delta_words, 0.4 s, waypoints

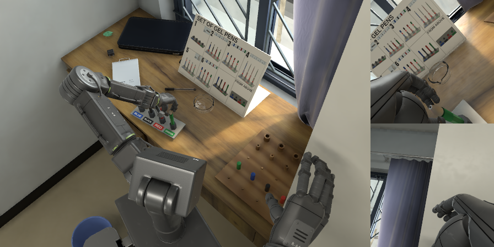R 124 525 248, 10 42 90, 58 -76 30, 81, tips 13 -10 103, 18 89 104, 3 90 105, -11 90 102, -24 88 86. L -156 1155 869, 0 100 0, -69 0 -73, 20, tips 12 -23 104, 20 -56 105, 6 -55 105, -9 -35 54, -18 -33 49. Base. Camera 2165, -7 82 57, 100 8 0

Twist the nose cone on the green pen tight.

R right 0 tipaway 0t500500500 L right 1 up 1 near 1 ccw 53 close 7t500496500i500504500m500506500r500501501l500500501 B500500500
